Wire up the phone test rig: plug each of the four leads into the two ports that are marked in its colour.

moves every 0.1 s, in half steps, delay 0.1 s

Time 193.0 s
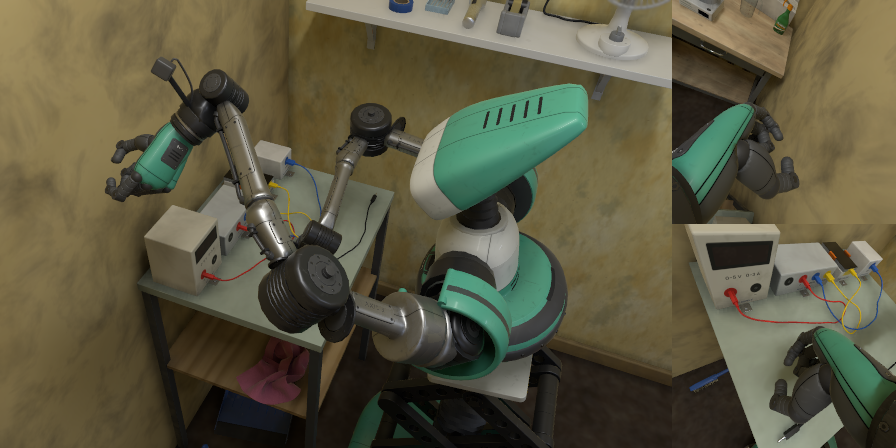C543 R486758474480595475460515590011t518529607i518565608m506544574r490540566l478540559e532697541 L423655438415546524505461592014t517473607i517433608m506456574r490460566l478461560e501656383

R565504484513438500500
R564504486513440500500
R560508485513440500500
R546518486513442500500
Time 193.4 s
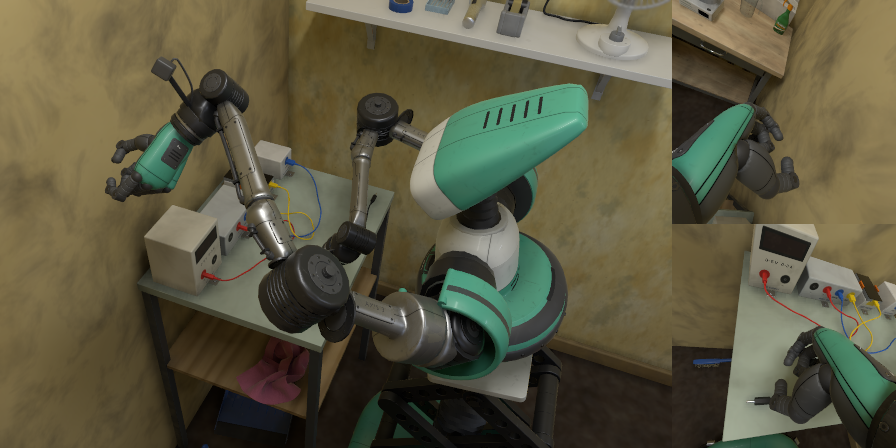C543 R499759472490597478426507566011t518529607i518565608m506544574r490540566l478540559e536693547 L423655438415546524505461592014t517473607i517433608m506456574r490460566l478461560e501656383

R530530489511448499500
R515532492508460499500
R505526494504474501500
R500514497502486501500
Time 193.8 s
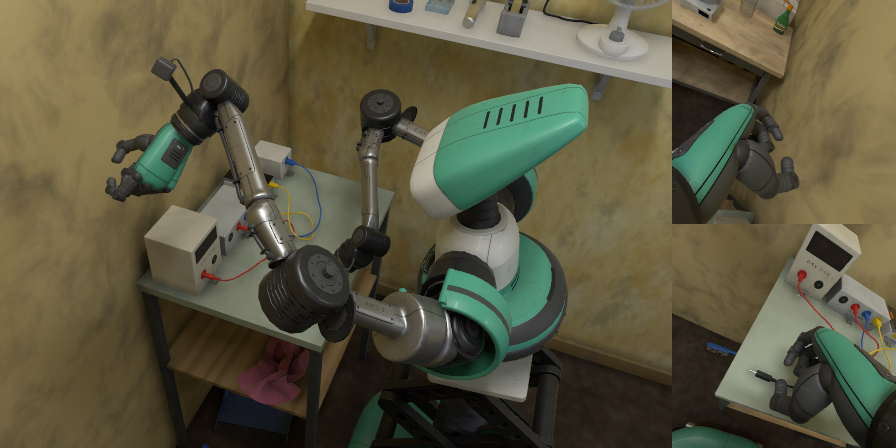C543 R505765469496599484408503538011t518529607i518565608m506544574r490540566l478540559e538692549 L423655438415546524505461592014t517473607i517433608m506456574r490460566l478461560e501656383

hold
hold
hold
R500510497
R498522496
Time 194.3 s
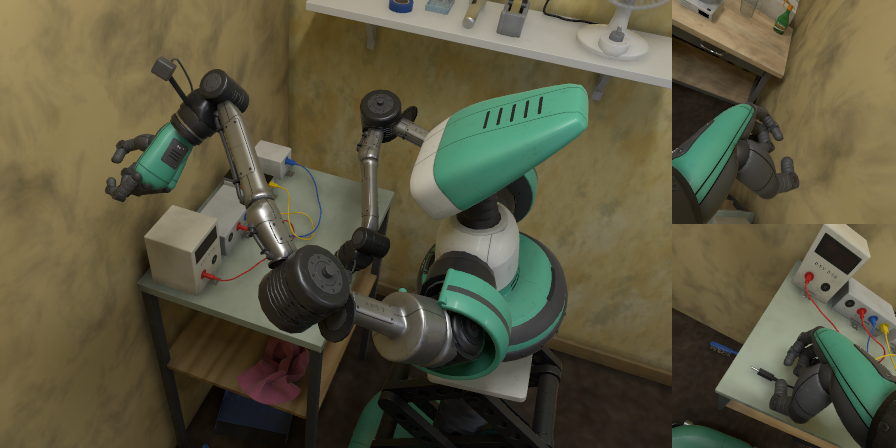C543 R504766469497599484406503535011t518529607i518565608m506544574r490540566l478540559e538693550 L423655438415546524505461592014t517473607i517433608m506456574r490460566l478461560e501656383

R495534493502502501500
R495540493
R496538492502500501500
R500532494
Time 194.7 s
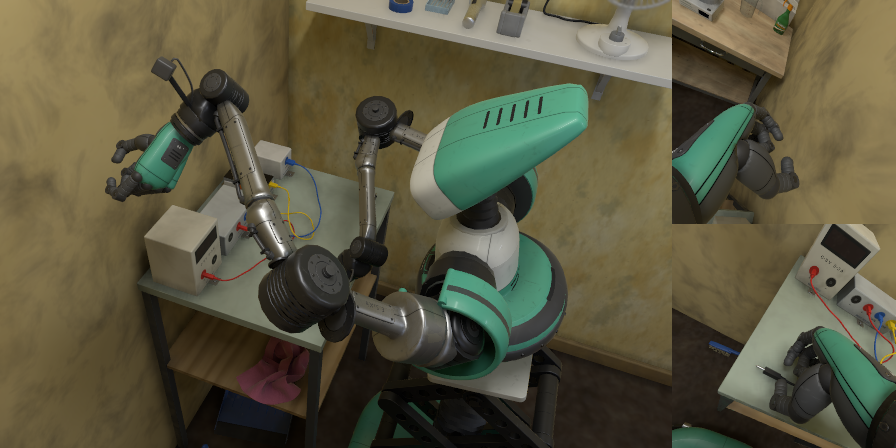C543 R504772468496599484407502536011t518529607i518565608m506544574r490540566l478540559e536696547 L423655438415546524505461592014t517473607i517433608m506456574r490460566l478461560e501656383

R501522496
R501514498
R498506499
R500504500500500500500
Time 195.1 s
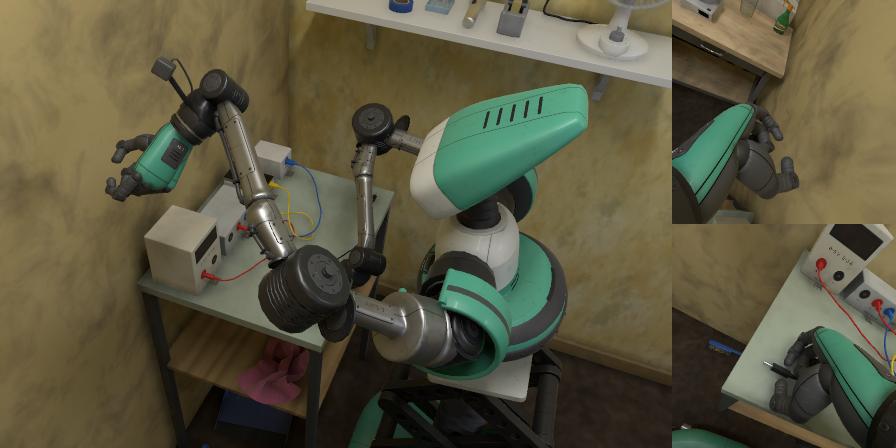C543 R503777467496599485407501536011t518529607i518565607m506544574r490540566l478540559e535699545 L423654439415546524505461592014t517473607i517433608m506456574r490460566l478461560e501656383

hold
Rt499499500i499501501
Rt500503500i500498501
Rt500505500i500496501
hold
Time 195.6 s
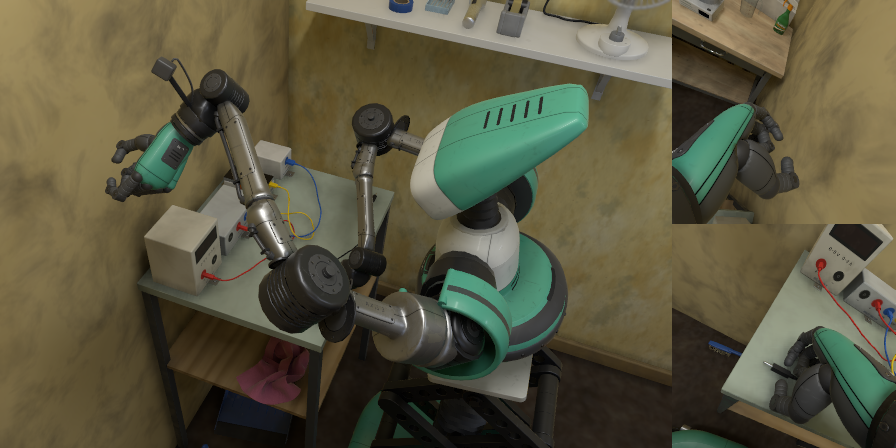C543 R503777467495599485407501536010t517529606i518564607m506544574r490540566l478540559e535699545 L423655438415546524505461592014t517473607i517433608m506456574r490460566l478461560e501656383

Ri500495500
Rt500502500
R504504498i501495500
Rt500502500i501496501
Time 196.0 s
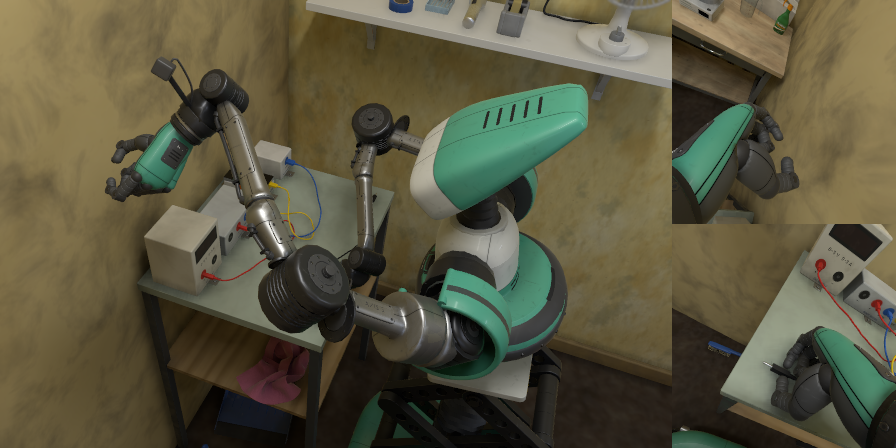C543 R503777468495599485407501536003t518534606i518560607m506543574r490540566l478540559e535699545 L423655438415546524505461592014t517473607i517433608m506456574r490460566l478461560e501656383

Rt500502500i501496501
Rt500499500i499500500
Rt500501498i500498498m500500498r500500499l501500499
Rt500502498m500500497r500500497l501500497
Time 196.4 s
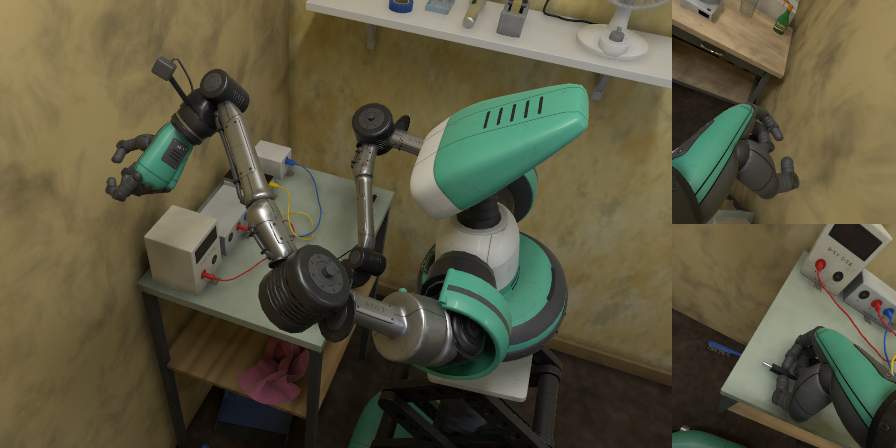C543 R503777468495599485407501536001t518535606i519558608m506544574r490540566l478540559e535699545 L423655439415546524505461592014t517473607i517433608m506456574r490460566l478461560e501656383

Rt500503499i500497499m500500497
Ri500497500m500500497r500500497
Rm500500497r500500497l500500498
Rm500500497l500500498
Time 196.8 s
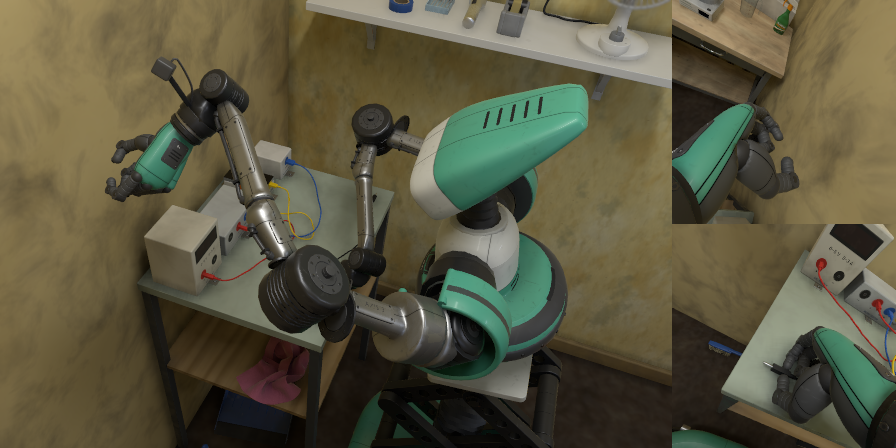C543 R503777467495599485407501536001t518535605i519558606m506544571r490540563l479540556e535699545 L423655438415546524505461592014t517473607i517433608m506456574r490460566l478461560e501656383

Rt501503499i501496499m500500497r500500497l500500498
R503498500t501507497i501493497m500500497l500501498
R503494500t501508496i501492496m500500497r500501498l500501498
R501486498t501509496m500500497r500501498l500501498
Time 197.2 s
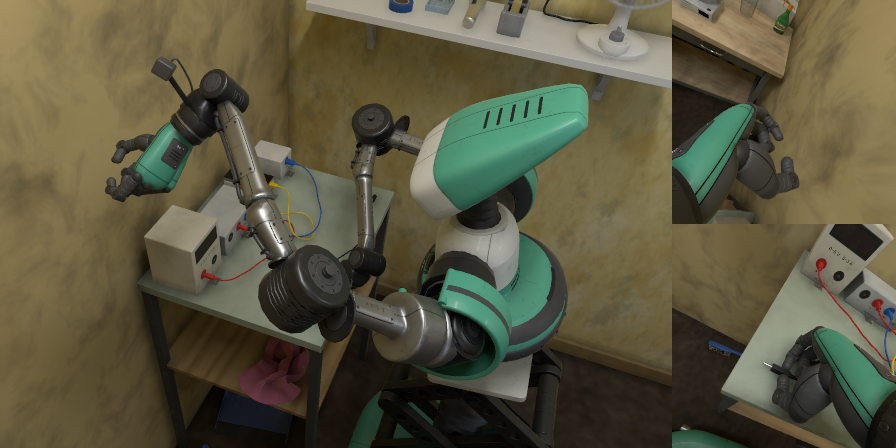C543 R503777467495599485407501536000t518535606i519557607m506544568r491540560l479540554e535699545 L423655438415546524505461592014t517473607i517433608m506456574r490460566l478461560e501656383

R500480500l500501498
R495476503498506499500t500506497i501493497m500501498r499501498
R489476507496516499500t500503499i501496499m500501498
R480478512494532498500t500502499r499501499
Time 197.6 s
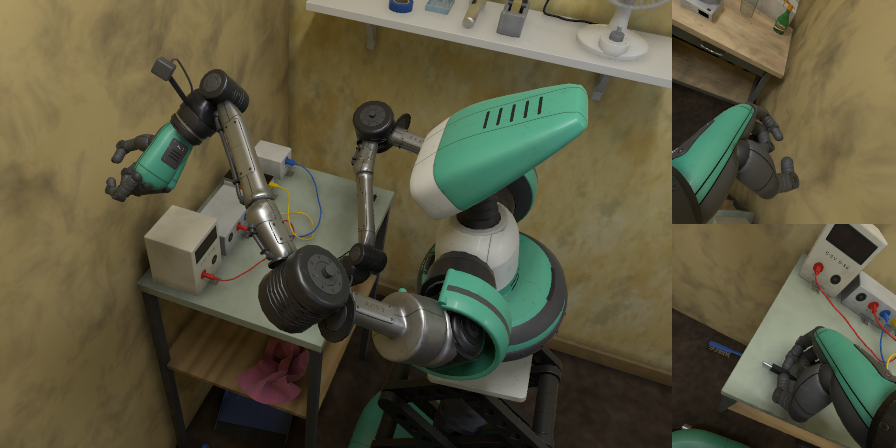C543 R503774467496599485407501536000t518537605i519557607m506544564r491541558l478541552e535698546 L423655438415546524505461592014t517473607i517433608m506456574r490460566l478461560e501656383

R470482517491546495500r500502499
R463482519488556495500m500500501r500501500
R462482520488560495500t500504499
R461482522488562495500
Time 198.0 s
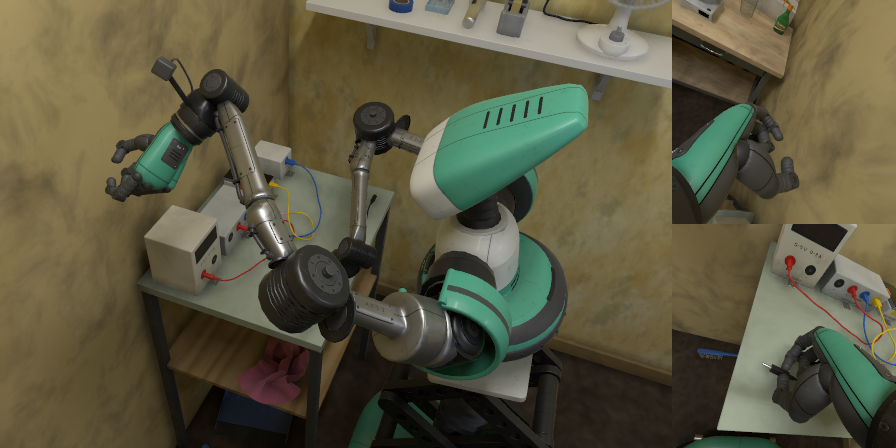C543 R498770470493598479422507562000t518536606i519556608m506545563r490543556l478541551e535699545 L423655438415546524505461592014t517473607i517433608m506456574r490460566l478461560e501656383

R462484523487562494500i500495498
R461484522487562494500t501505498i501494497
R459484523488562495500t501506497i501493496m500500499r500501499
R456486528488560495500t501507496
